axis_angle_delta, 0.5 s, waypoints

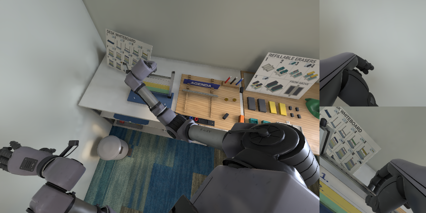R 602 -336 259, 3 -9 -100, 59 -80 9, 10, tips 16 37 122, 22 62 125, 5 61 124, -12 43 55, -28 40 51. L 559 273 397, 64 28 -71, -56 -45 -69, 96, tips 15 12 123, 26 -105 124, 5 -106 125, -16 -106 122, -40 -102 103. Base. Camera 202 -41 869, 29 -28 -92, -70 -71 0

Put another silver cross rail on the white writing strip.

right position: 0.0 0.0 -1.5; rotation: 0.07 -1.00 0.01 0.1; gripper: 0.0; thumb: 0.4 3.0 -1.5; index: -0.1 -1.8 -0.7; middle: 0.0 -1.6 -0.8; ring: 0.0 0.0 0.0; little: 0.0 -0.1 0.0
left position: 0.0 0.0 0.0
base: 0.0 0.0 0.0
